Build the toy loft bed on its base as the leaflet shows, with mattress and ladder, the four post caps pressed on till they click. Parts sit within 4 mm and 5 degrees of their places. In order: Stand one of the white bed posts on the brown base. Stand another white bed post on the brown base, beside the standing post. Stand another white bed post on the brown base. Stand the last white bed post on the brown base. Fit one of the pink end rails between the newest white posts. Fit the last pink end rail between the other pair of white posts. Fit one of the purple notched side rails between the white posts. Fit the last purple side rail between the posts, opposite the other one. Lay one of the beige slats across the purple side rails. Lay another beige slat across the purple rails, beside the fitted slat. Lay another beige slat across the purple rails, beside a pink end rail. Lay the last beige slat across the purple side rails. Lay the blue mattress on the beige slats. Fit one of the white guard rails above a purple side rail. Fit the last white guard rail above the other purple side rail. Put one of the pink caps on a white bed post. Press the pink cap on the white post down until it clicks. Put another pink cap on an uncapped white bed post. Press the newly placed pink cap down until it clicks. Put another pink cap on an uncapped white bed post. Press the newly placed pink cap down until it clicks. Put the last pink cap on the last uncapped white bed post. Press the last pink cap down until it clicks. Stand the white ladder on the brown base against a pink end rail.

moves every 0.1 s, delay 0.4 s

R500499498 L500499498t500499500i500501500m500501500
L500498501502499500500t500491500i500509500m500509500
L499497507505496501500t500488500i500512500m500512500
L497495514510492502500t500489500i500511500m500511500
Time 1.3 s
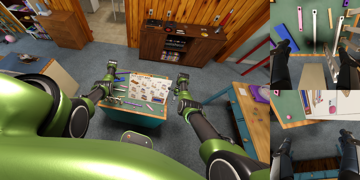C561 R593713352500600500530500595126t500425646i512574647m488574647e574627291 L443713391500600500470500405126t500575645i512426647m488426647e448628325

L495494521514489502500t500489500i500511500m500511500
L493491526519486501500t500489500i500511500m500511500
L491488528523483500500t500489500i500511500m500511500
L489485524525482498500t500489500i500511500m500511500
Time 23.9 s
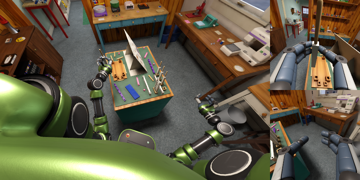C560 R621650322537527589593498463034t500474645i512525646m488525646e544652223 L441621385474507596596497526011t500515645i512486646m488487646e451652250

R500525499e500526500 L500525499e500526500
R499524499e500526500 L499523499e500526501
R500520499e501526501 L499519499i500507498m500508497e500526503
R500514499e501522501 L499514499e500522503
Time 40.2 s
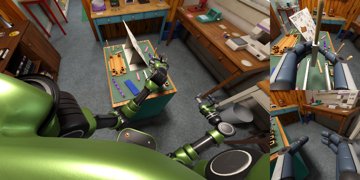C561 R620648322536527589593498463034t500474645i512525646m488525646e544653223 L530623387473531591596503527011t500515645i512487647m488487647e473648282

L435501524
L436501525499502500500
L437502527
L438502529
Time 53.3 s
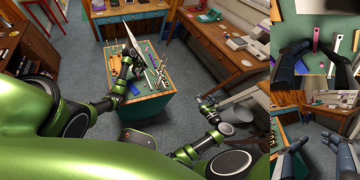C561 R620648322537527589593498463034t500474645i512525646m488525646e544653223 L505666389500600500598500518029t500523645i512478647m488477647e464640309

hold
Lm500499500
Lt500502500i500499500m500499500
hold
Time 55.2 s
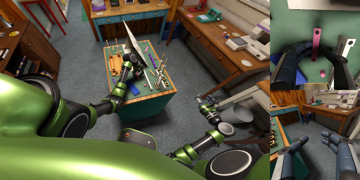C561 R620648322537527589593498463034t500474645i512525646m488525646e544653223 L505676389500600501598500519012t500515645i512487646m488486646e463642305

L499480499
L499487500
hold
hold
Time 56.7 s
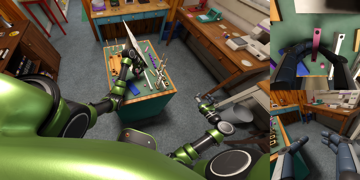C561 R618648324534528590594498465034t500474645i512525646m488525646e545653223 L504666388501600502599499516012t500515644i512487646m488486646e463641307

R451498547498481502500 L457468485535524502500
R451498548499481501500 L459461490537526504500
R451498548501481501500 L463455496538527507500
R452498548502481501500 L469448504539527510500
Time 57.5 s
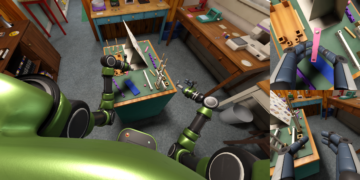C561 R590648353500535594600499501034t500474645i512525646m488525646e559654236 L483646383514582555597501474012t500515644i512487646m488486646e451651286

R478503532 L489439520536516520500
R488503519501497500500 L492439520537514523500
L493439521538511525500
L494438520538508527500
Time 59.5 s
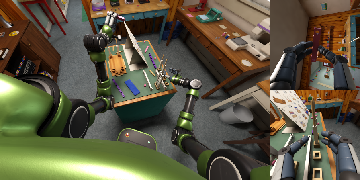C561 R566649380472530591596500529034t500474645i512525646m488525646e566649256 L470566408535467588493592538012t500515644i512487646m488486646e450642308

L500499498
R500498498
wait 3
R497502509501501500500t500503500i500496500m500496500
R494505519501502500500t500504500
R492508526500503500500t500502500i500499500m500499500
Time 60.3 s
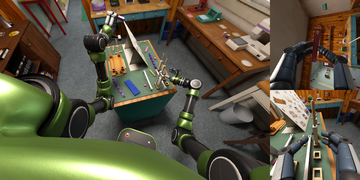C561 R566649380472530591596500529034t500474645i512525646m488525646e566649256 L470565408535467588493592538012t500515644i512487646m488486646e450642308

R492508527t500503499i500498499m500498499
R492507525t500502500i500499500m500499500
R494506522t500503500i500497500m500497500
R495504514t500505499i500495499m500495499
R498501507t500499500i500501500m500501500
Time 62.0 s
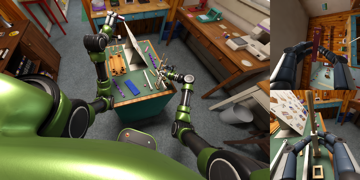C561 R562653393474529592596500527014t500483646i512514647m488514647e566646265 L470566408535467588493592538012t500515644i512487646m488486646e450642308

R500473499m500491497
R500470499
R500470499
R500474499
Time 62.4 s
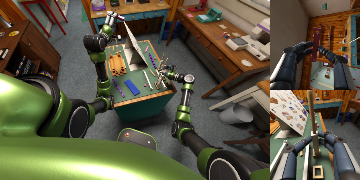C561 R562652393474529592596500527011t500486645i512514647m488514647e566646265 L470566408535467588493592538012t500515644i512487646m488486646e450642308

R500483499
R500491499501500500500
hold
hold
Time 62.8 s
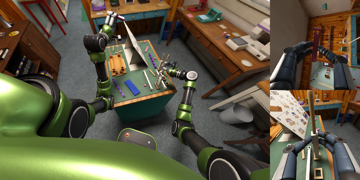C561 R562642393475530592596500527011t500486645i512514647m488514647e567645266 L470565408535467588493592538012t500515644i512487646m488486646e450642308

hold
hold
hold
R495489498
R487478498499500500500
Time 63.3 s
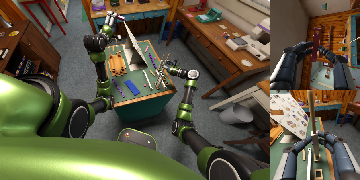C561 R562639393475529592596500527011t500486645i512514647m488514647e567645267 L470565408535467588493592538012t500515644i512487646m488486646e450642308

R471469498498500500500
R456466499496500500500 L500499498
R443469499496501500500
R436473500496501500500
R433479500498502500500
R431484500500502500500
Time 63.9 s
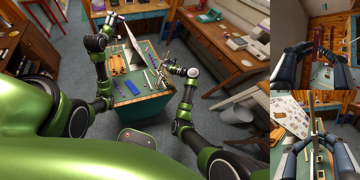C561 R558634393475530592596500527011t500486645i512514647m488514647e566645268 L470565408535467588493592538012t500515644i512487646m488486646e450642308

R431490500502502500500
R430494501503502500500
R430499503504503500500
R430503505504503500500
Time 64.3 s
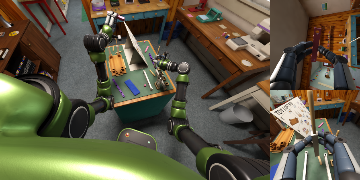C561 R538625394476534591597501525011t500486645i512514647m488514647e559644270 L470565408535467588493592538012t500515644i512487646m488486646e450642308

R431507508504502500500
R432510510
R434514513
R436518516501499499500
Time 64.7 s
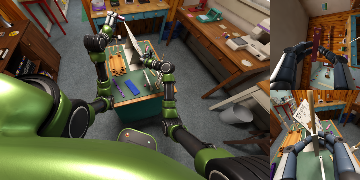C561 R514622395479532592598500522011t500486645i512514647m488514647e551644270 L470566408535467588493592538012t500515644i512487646m488486646e451642308

R440523517500499499500
R445526516
R458527512499499500500
R473525508
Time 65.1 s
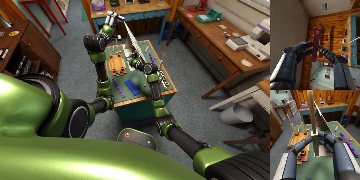C561 R491626399481529594598500520011t500486645i512514647m488514647e542642273 L470566408535467588493592538012t500515644i512487646m488486646e451642308

R488517504 Lt500493498i500508497m500507498
R496508501
R500502499t500509497i500491496
hold
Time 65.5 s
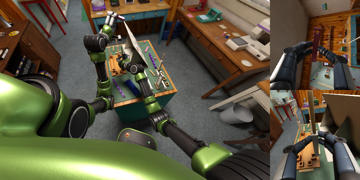C561 R472634404480529594598499521011t500486645i512514647m488514647e533637278 L470566408535467588493592538012t500515644i512487646m488486646e451642307

hold
hold
hold
hold
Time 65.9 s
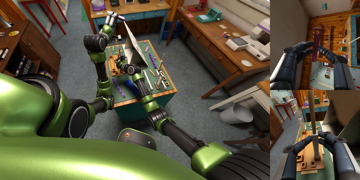C561 R468639406480530593598499521011t500486645i512514647m488514647e532636279 L470566408535467588493592538012t500516645i512487646m488487646e451642307

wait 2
R501503499499499500500
R502506500
R502508500499499501500
R501508500
R501507499
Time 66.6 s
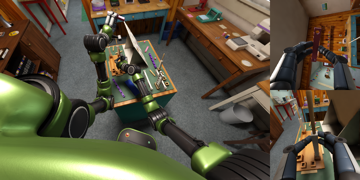C561 R468639405480530593598499521011t500485645i512513646m488514647e532636279 L470566408535467588493592538012t500516645i512487646m488487646e451642308

R501506499
hold
hold
hold
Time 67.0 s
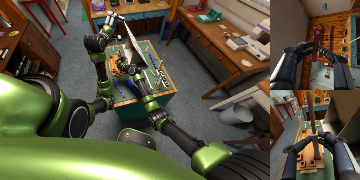C561 R469642406479531593597500522011t500485645i512513646m488514647e532636279 L470566408535467588493592538012t500516645i512487646m488487646e451642307

hold
hold
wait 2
R500504498
R500510498
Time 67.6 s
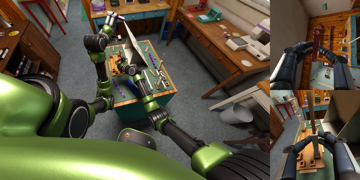C561 R469643406479531593597500523011t500485645i512514646m488514647e532636279 L470566408535467588493592538012t500516645i512487646m488487646e451642307

R500514498
R501513499
R501511499
R501508499
R501505499
hold
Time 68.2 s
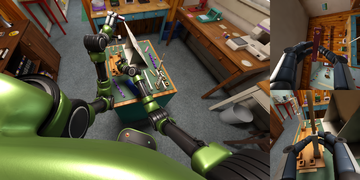C561 R469646406479531593597500523011t500485645i512513646m488514647e533636279 L470566408535467588493592538012t500516645i512487646m488487646e451642308

hold
hold
Rt500507498i500494498m500493498
Rt500502499i500498499m500498499
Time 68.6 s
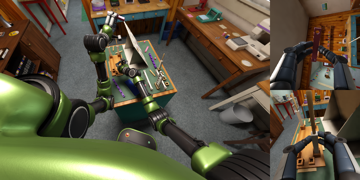C561 R469649406479531593597500523011t500485645i512513646m488514647e533636279 L470566408535467588493592538012t500516645i512487646m488487646e451642307

Rt500499500i500501500m500501500
Rt500498500i500502500m500502500
Rt500497500i500503500m500503500
Rt500496500i500504500m500504500
Rt500496500i500504500m500505500
Ri500503500
Ri500502500
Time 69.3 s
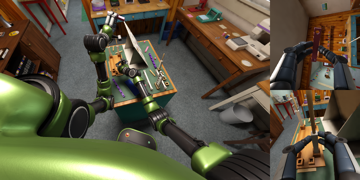C561 R469650406479531593597500523014t500483645i512515647m488515647e533636279 L470566408535467588493592538012t500516645i512487646m488487646e451642308

hold
hold
hold
R503495488
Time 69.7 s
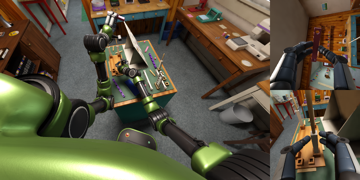C561 R469650406479531593597500523023t500479645i512519646m488520647e533636279 L470566408535467588493592538012t500516645i512487646m488487646e451642308

R506490478t500496500i500504500m500504500
R512486471t500495500i500505500
R519482472499499501500
R533477478497498501500
R546473486494497502500
R557470494493496502500
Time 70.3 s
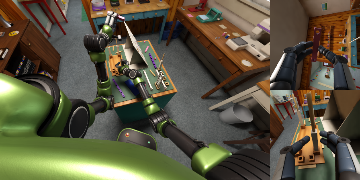C561 R470648402479531593597500523028t500477646i512522647m488522647e534638276 L470566408535467588493592538012t500516645i512487646m488487646e451642307

R561469498492496502500
R564470501493496502500
R565472501493497502500
R566476501494497502500
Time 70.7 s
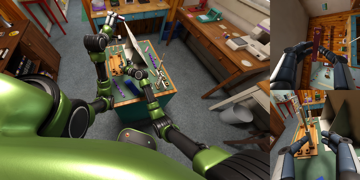C561 R481641395476535591597502525034t500474646i512525647m488524647e539643270 L470566408535467588493592538012t500516645i512487646m488487646e451642308

R567480500495498501500
R568486499
R568492498
R568498497500501499500
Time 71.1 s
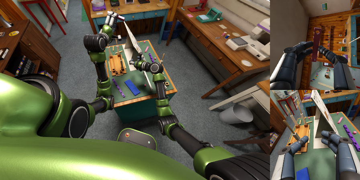C561 R502631395471542586595507529034t500474646i512525647m488524647e547642273 L470566408535467588493592538012t500516645i512487646m488487646e451642308

R568503496501502498500
R567509494502502498500
R565515492504502498500
R561523490506503498500
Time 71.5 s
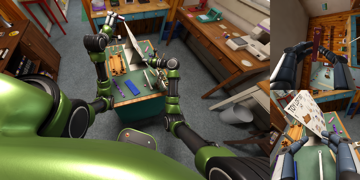C561 R525627395469544584595509530034t500474646i512525647m488525647e555641275 L470566408535467588493592538012t500516645i512487646m488487646e450642307

R554530488508503498500
R542538489510502499500
R529542492511502499500
R516537501509501499500
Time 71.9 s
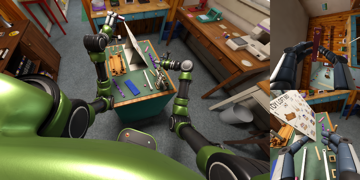C561 R544630394472543586596506529034t500474646i512525647m488525647e563642273 L470566408535467588493592538012t500516645i512487646m488487646e450642308

R506527508506501499500
R501515509
hold
hold
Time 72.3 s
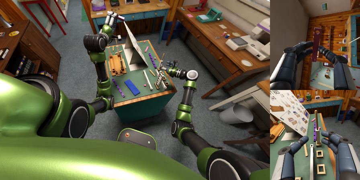C561 R561643391475533591596501526034t500474646i512525647m488525647e566646266 L470565408535467588493592538012t500516645i512487646m488487646e450642308

hold
R500499499
hold
hold
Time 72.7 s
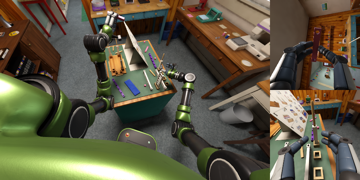C561 R562649394475529592597500526034t500474646i512525647m488525647e566646265 L470566408535467588493592538012t500516645i512487646m488487646e450642307

R497502510t500501500i500499500m500498500
R495505520t500505499i500497499m500496499
R493507527t500503500i500497500m500496500
R492508528t500502500i500498500m500498500
R493508526t500505499i500496499m500495499
R494506523t500501500i500499500m500499500
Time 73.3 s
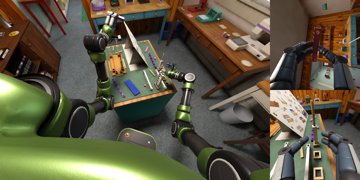C561 R561649394475529592597500526033t500474646i512525647m488524647e566645266 L470565408535467588493592538012t500516645i512487646m488487646e450642308

R496504514t500504499i500497500m500496499
Rt500499501i500500501m500502501
R499500501
Rt500502500i500497500m500497500
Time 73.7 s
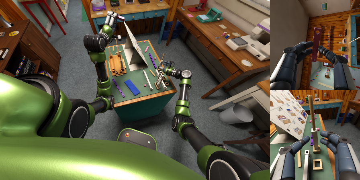C561 R559652404475529592597500526026t500478645i512522646m488520647e567641273 L470566408535467588493592538012t500516645i512487646m488487646e450642307

R500499499t500505500i500495500m500495500
Ri500495500m500494500
Rt500504500i500495500m500495500
Rt500505500i500495500m500494500
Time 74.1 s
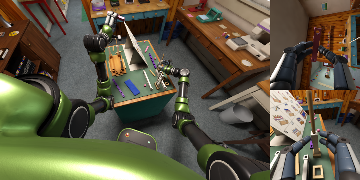C561 R558653408475529592597500526024t500479645i512521647m488520647e567639277 L470565407535467588493592538012t500516645i512487646m488487646e450642307

Rt500499500i500495500m500499500
Rt500502499i500499499m500497499
Rt500506497i500497498m500495497
Rt500511496i500495498m500493497
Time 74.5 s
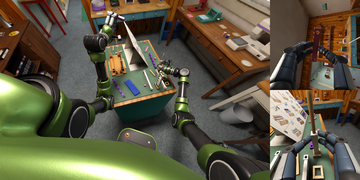C561 R558653408475529592597500526014t500483645i512515647m488515647e567639277 L470566407535467588493592538012t500516645i512487646m488487646e450642307

Rt500511496i500493498m500492497
R500497499
R500490499t500509497i500493497
R500482499
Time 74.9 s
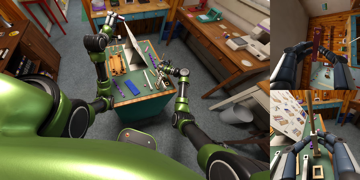C561 R558653408475529592597500526013t500484645i512514646m488513647e567639277 L470566407535467588493592538012t500516645i512487646m488487646e450642307

R500474499
R500470499
R500470499
R500474499
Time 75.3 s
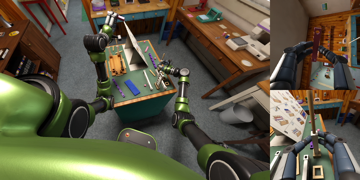C561 R558652408475529592597500526011t500485645i512514647m488514647e567639277 L470566407535467588493592538012t500516645i512487646m488487646e450642307

R500483499
hold
hold
hold
